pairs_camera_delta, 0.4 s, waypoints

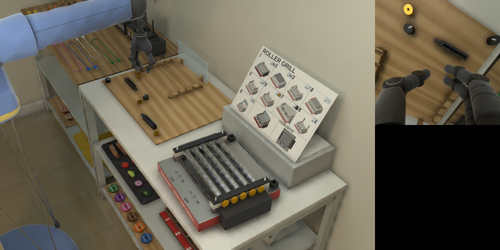R -228 -291 2233, 0 79 61, -84 -33 43, 30, tips 0 -28 176, 15 25 178, -15 24 178. Base. Camera 2160, 0 -78 -63

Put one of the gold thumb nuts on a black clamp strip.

position x=-44 y=-37 z=+85 rotation rx=+1.7 ry=-4.1 rz=-2.3 grip=+2 thumb thumb_x=+0 thumb_y=-1 thumb_z=+1 index index_x=+0 index_y=+2 index_z=+0 middle middle_x=+0 middle_y=+2 middle_z=+0 | base forward=+0 left=+0 turn_left=+0.0
